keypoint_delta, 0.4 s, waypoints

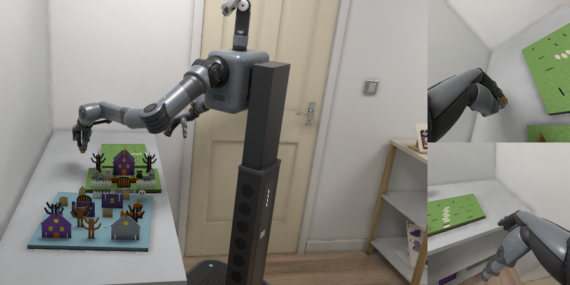R -139 687 2140, -19 85 -50, -86 10 50, 96, tips 17 -13 122, 29 106 123, 6 107 125, -18 107 121. L -514 660 1772, -5 100 5, 56 7 -82, 0, tips 17 -39 123, 24 -52 125, 6 -52 124, -14 -42 56. Base. Camera 764, 3 32 95, 100 -9 0

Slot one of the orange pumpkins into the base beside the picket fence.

R500500500500500500500500500t500500500 L536500534499501502516501509t504474488i499516493m500512493r500500500 B500500500
